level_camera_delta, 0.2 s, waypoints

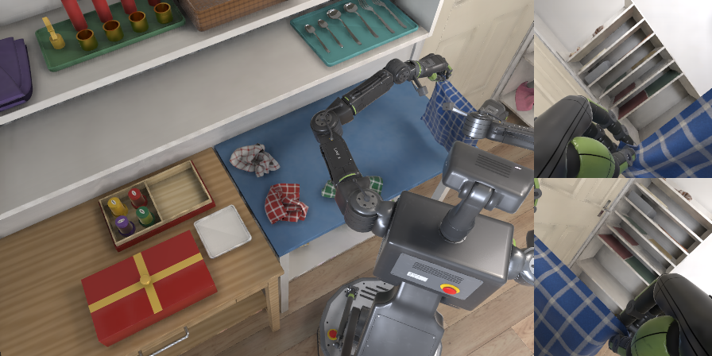R 657 1117 924, 25 93 28, 63 -38 68, 0, tips 15 40 125, 22 51 126, 4 48 125, -12 47 122, -28 49 109. L 565 1119 1117, 51 83 22, -76 56 -34, 0, tips 18 -49 122, 21 -63 125, 4 -46 125, -12 -51 121, -28 -53 110. Base. Camera 2206, -3 84 54, 100 4 0

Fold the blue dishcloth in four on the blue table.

R502523501499500501500t502514495i498490496m500498499r500501500l500501500 L502523501501500499501t497495498i500503499m500502499l500500500 B500500500
